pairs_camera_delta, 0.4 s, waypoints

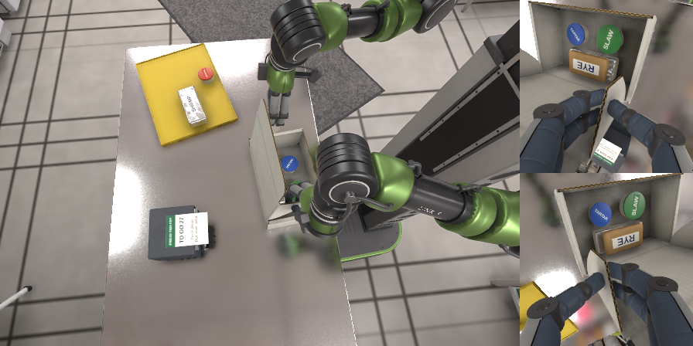R 31 -127 667, -9 69 72, 14 73 -67, 0, tips 0 -9 144, 12 6 146, -12 6 146. L 74 66 596, -24 1 97, 22 97 5, 0, tips 0 9 144, 12 -6 146, -12 -7 146. Base. Camera 764, 1 -35 -94

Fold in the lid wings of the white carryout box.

R: position x=+37 y=+6 z=+29 rotation rx=-5.0 ry=-19.7 rz=+9.0 thumb thumb_x=+0 thumb_y=+14 thumb_z=-7 index index_x=+0 index_y=-11 index_z=-5 middle middle_x=+0 middle_y=-11 middle_z=-5 | L: position x=+36 y=+2 z=+30 rotation rx=-3.8 ry=-21.1 rz=+5.9 thumb thumb_x=+0 thumb_y=-13 thumb_z=-6 index index_x=+0 index_y=+9 index_z=-5 middle middle_x=+0 middle_y=+9 middle_z=-5 | base forward=+0 left=+0 turn_left=+0.0
